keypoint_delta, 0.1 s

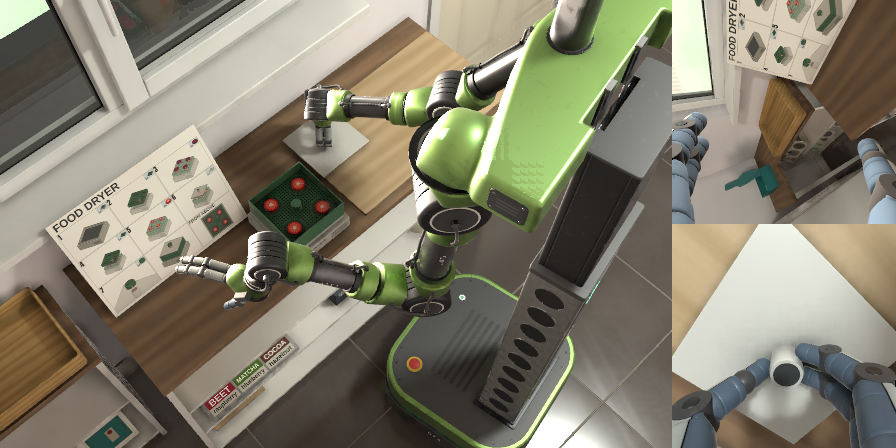R -109 1720 1235, 0 100 0, -3 0 -100, 20, tips 0 -19 144, 12 18 146, -12 18 146. L -332 1443 664, -82 54 20, 49 83 -25, 126, tips 0 75 145, 12 -74 147, -12 -74 147. Camera 1763, -4 87 49, 100 5 0

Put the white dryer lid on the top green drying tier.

R501486500499500485500500514t500508498i500495498m500492498 L500500500
